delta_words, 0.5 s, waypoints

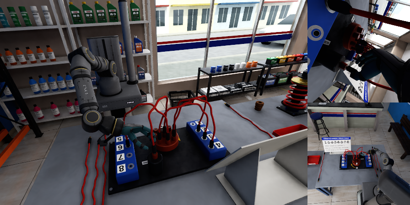R -37 393 399, 70 50 -51, 57 4 82, 28, tips 12 19 105, 18 60 105, 3 60 105. Base. Camera 531, -2 48 88, 100 5 0

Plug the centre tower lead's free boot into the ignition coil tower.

R left 34 up 43 away 26 tipaway 0 open 1t500500500i499500500m500500500 B500500500
